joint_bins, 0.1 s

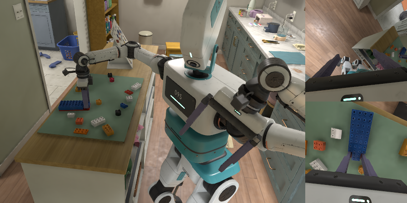R joints 73 84 -71 98 -91 92 35, 395 -497 38, 0 0 -100, -36 -93 0, 41. L joints 44 110 14 128 -39 95 -105, 250 285 322, 35 -25 -90, 40 -83 39, 128. Torso joints 351. Base. Camera 608 645 770, -40 -74 -53, -89 45 4

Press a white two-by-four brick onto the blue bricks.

131 128 131 128 129 134 128 82 128 128 128 128 128 128 128 255 128 128 128 128
